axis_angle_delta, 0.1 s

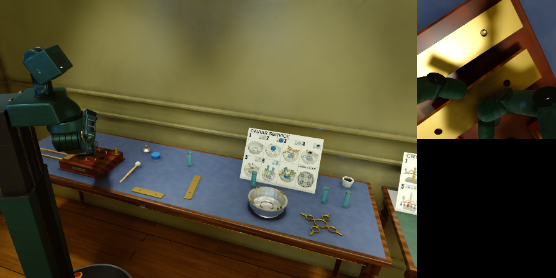R -5 590 99, 5 21 -98, 100 -3 5, 22, tips 0 -31 138, 0 0 125, -23 14 137. Base. Camera 408 -1104 956, 18 88 -44, 98 -19 3

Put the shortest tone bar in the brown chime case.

position: 0.1 0.0 0.1; rotation: 0.48 0.18 -0.86 0.6; gripper: 0.8; thumb: 0.0 1.7 -1.1; index: 0.0 0.0 0.0; middle: 2.2 -1.5 -1.8
base: 0.0 0.0 0.0
